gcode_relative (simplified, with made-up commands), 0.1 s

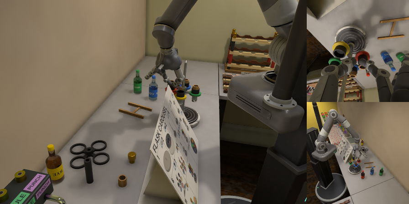R 440 240 210, 18 -29 -94, 87 49 2, 5, tips 0 -16 176, 30 125 157, 0 13 178, -30 122 159. Base. Camera -480 758 660, 80 -37 -47, -40 -91 3

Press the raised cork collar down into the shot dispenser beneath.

G91 G1 X3.7 Y-0.7 Z-1.5 A0.0 B0.0 C0.0 S5.6
